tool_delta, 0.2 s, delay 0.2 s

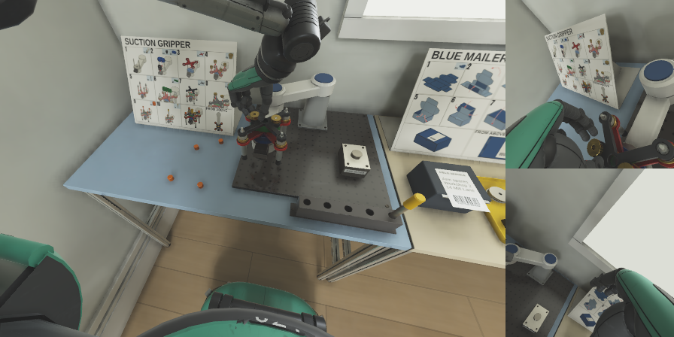R 289 -17 289, 1 100 0, 19 0 98, 96, tips 15 -12 123, 21 106 124, 4 106 125, -13 107 122, -28 104 102. L -4 285 391, 0 100 1, 74 0 -68, 28, tips 15 -26 124, 24 -68 125, 7 -69 125, -10 -40 66, -22 -39 59. Base. Head 11 45. Camera 481, -2 80 60, 100 3 0

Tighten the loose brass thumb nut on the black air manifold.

R500500500 L501501503501498407501t500500500i500500500m500500500r500500500l500500500
